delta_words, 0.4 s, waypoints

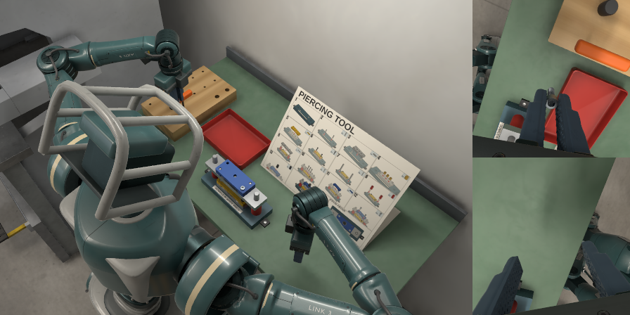R 143 1008 473, 1 100 0, -31 0 -95, 66. L -202 934 930, 0 100 1, 61 0 79, 12. Base. Camera 1160, -2 80 60, 100 2 0

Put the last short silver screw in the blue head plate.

R right 0 L right 79 down 7 near 86 ccw 26 close 12 B500500500
